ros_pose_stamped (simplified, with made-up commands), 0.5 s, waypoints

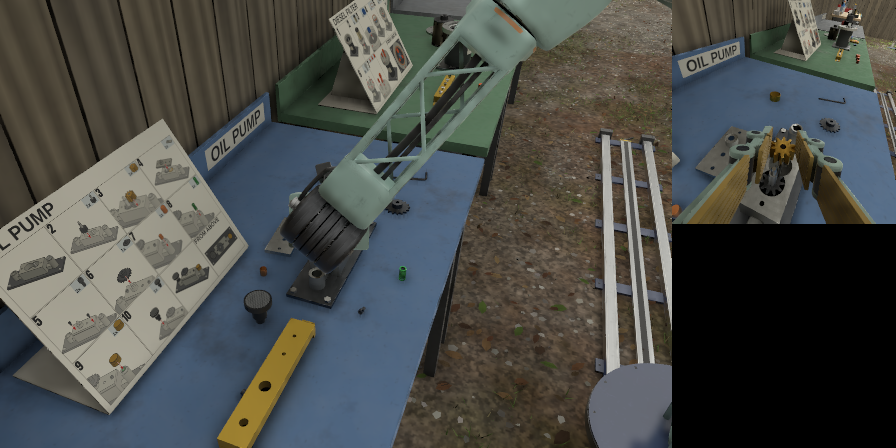R 872 267 112, 25 -81 -52, -95 -30 0, 35. Camera 582 1038 700, 28 -75 -60, -94 -35 -1
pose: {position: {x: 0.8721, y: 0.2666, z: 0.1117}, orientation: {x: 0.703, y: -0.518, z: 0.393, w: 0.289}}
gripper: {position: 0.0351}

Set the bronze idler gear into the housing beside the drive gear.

pose: {position: {x: 0.8720, y: 0.2664, z: 0.0967}, orientation: {x: 0.705, y: -0.518, z: 0.390, w: 0.286}}
gripper: {position: 0.0295}
